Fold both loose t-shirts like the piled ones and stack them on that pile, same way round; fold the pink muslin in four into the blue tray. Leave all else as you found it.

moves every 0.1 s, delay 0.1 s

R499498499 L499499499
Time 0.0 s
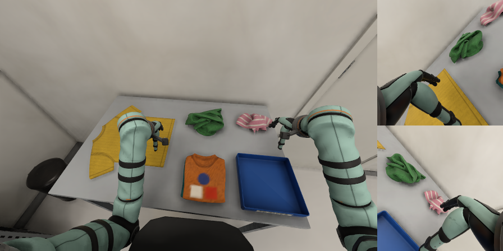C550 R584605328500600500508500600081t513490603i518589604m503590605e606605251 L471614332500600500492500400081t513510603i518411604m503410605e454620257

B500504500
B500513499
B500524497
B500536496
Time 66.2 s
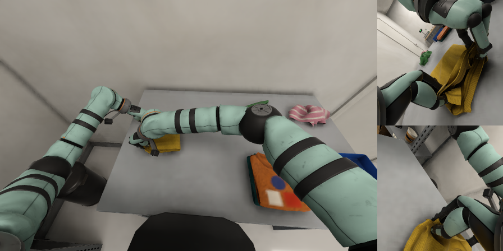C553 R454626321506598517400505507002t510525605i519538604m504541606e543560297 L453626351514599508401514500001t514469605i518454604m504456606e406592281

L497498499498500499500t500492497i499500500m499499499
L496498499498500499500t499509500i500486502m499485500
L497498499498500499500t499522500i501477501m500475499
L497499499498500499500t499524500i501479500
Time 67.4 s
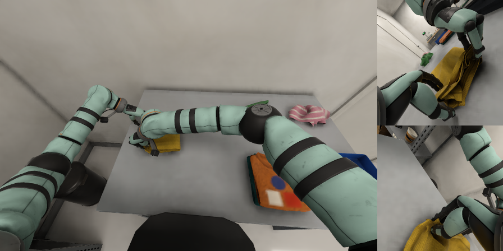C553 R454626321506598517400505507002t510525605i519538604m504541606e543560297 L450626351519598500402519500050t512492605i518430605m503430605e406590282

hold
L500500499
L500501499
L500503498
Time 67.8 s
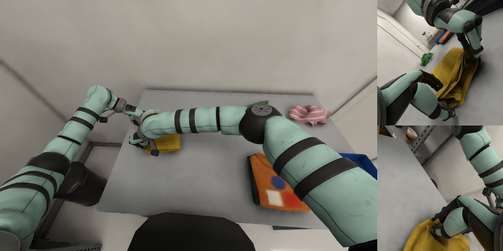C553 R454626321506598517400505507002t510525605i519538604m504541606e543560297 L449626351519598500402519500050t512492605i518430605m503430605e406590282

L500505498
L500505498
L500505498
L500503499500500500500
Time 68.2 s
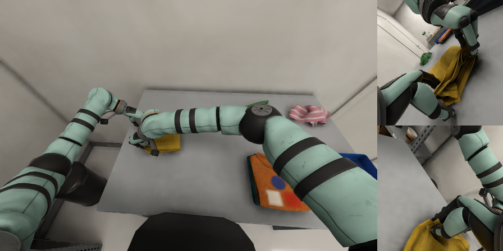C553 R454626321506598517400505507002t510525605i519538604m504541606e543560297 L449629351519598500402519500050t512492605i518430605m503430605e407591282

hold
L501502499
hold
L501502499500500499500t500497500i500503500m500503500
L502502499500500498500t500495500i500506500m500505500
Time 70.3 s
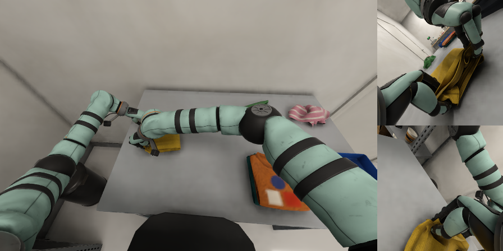C553 R454626321506598517400505507002t510525605i519538604m504542606e543560298 L452629351528596499404528500015t513479604i518451606m503452606e409593283

L503504499499500499500t500494500i500507499m500506499
Lt500494500i500507499m500507499
Lt500494500i499507499m500501500
L501504498t500495499i499504499m500503499
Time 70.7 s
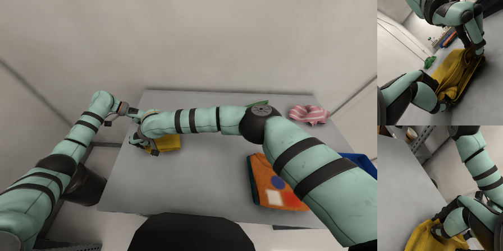C553 R454626321506598517400505507002t510525605i519538604m504542606e543560298 L453629351529596499404529499008t513477605i519456606m503457606e409593283

Lt500487496i499508497m501506497
Lt501482494i498512495m501508496
L501504499500500500500t502480493i498513494m501509496
hold
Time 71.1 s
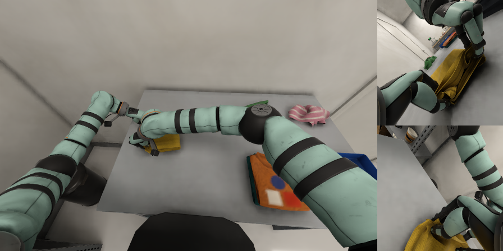C553 R454626321506598517400505507002t510525605i519538604m504542606e543560298 L453629351529596499404529499004t513475605i516458605m503458605e409593283

Lt502481494
hold
Li498511495
hold
L501503498
R501498500 L501501498
R501496500 L501499498
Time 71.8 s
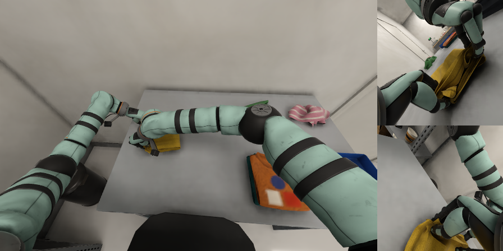C553 R454626321506598517400505507002t510525605i519538604m504542606e543560298 L453629351529596499404529499003t513474605i519459605m503459605e409593282

R501494499 L502495499
R501493498 L502490499
R501492498 L502487499
R501491498 L502487499
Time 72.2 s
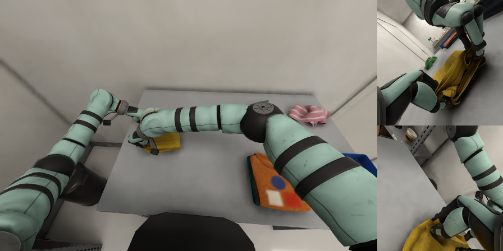C553 R454624321506598517400505507002t510525605i519538604m504541606e543559297 L453627351529596499404529499002t513474605i519459605m503460606e408592282

R501491499 L501487499
R501492499 L501487499e502498503
R501494499 L501490499
R501496499 L501493500
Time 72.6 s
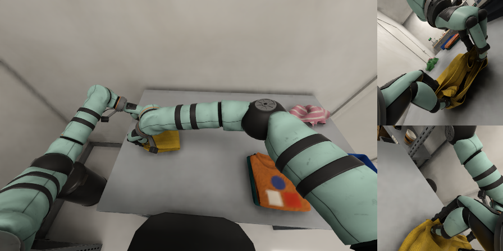C553 R454621321506598517400505507002t510525605i519538604m504542606e544557298 L453622351529596499404529499002t513474605i519459605m503460605e408591282

L501495500
hold
hold
hold
R502492498500500501500 L503492498500500501500
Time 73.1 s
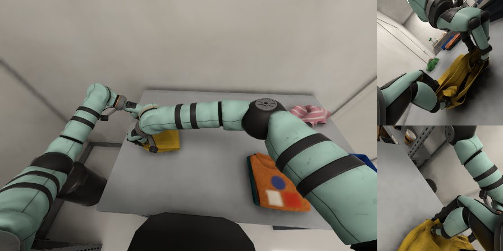C553 R454621321506598517400505507002t510525605i519538604m504541606e544557298 L453621351529596499404529499002t513474605i519459605m503460605e408591283

R505485498500500502500 L506485499500500503500
R508479498501499502500 L510479499500500504500
R511474498500499503500 L513474499500500505500
R513472498500500503500e517483505 L515471499500500506500
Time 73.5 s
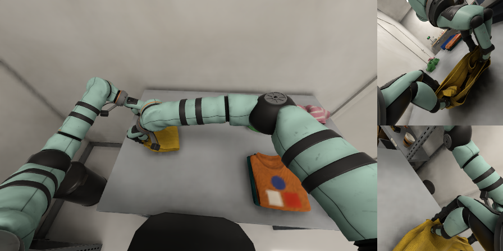C553 R456614321503598518400502506002t510525605i519538604m504542606e547554299 L456614351524597499403524499002t513474605i519459605m504460605e407589284

R515472498500500502500 L518471499500500506500
R518473497 L521472499501500506500
R520474498 L523474498501500505500
R523475498 L526475497500500505500
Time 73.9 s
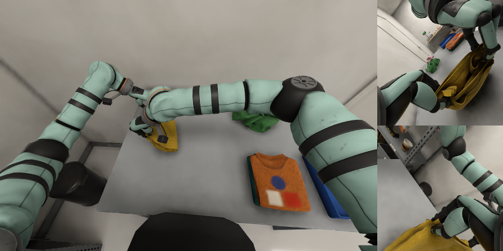C553 R463602320500598518400499507002t510525605i519538604m504542606e556546301 L464602351515599500401515499002t513474605i519459605m504460605e407582289

R525476497 L528476497500500506500t501481494
R527478497 L528477497500500505500
R528479497 L525478497500500504500
R528479496499498499500 L521479496500498504500
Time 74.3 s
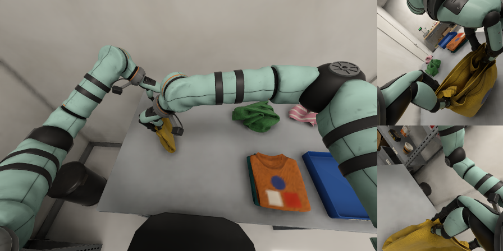C553 R474593320500598518400499507002t510525605i519538604m504542606e567539301 L475593350507600500400507499002t513474605i519459605m504460605e411576295

R528479494500495499500 L517479494499495503500i498512495
R528480492500491498500 L514479491498490503500
R528482490499487497500 L512481489497487503500
R526485490499485497500 L509484488497485502500
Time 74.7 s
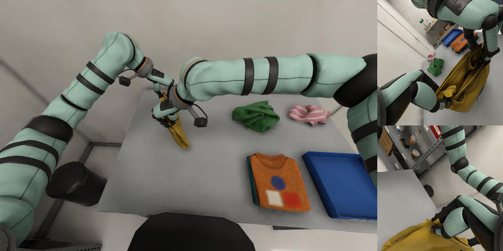C553 R486584317500598518400501497002t510525605i519538604m504542606e579534299 L482584348501600498401501488002t512474605i514459605m504461605e413570299

R524489491499486497500 L507488487497485502500i502512495e497495500
R521492491499487497500 L505492487497486502500t502480493
R520494492500487498500 L503494486497487501500m500506497
R519495492500487498500 L502495485497488501500
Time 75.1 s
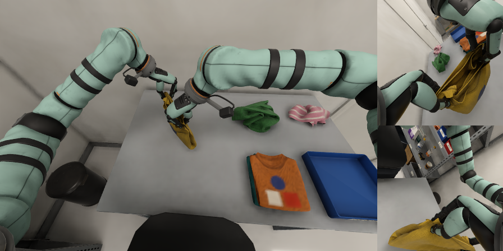C553 R496580314500598518403505476002t510525605i519538604m504542606e587533296 L485580342499600493406497466002t512474605i516459605m503461605e411566299

R517496491499487497500 L502495484497487501500
R516497492499487497500 L502495483498487501500i499513494m502506497
R515496492500487497500 L501496483498488501500t502479493
R514497492500487497500 L500497482497488501500
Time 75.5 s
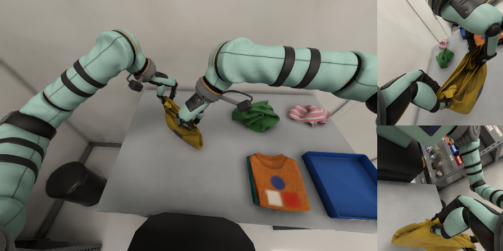C553 R504579311500598518410508457002t511525605i520538604m504542606e592535294 L485579335499599490414494449002t512474605i518460605m502461605e407563298

R512498493499487497500 L501497482497487501500m502507497
R511498493499487498500 L501498482497487502500
R510499493500487498500 L500498482497488502500
R509499493500487497500 L500498482497488502500
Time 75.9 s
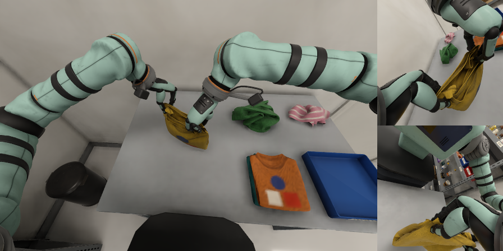C553 R509578308500599517421510440002t511525605i520538604m504541606e594535294 L486578328499599485426490433002t513475605i519460605m506460606e403559297

R509498494500488497500 L500498481497487502500e498491501
R508498494500488497500 L500498481497487502500
R507499494500487497500 L500498481497488502500
R507499494500487498500 L500498480497488503500
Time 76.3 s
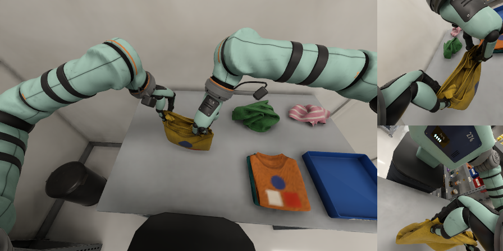C553 R512578305500598518435514426002t511525605i520538604m504541606e594535294 L485578319500598481441485420002t513475605i519460605m507460606e402554297

R507499494500488498500 L500499480497488503500
R505499495500489497500 L500498482497489503500
R503499496500491497500 L500498484498491502500
R502499497500493498500 L500499487498493502500
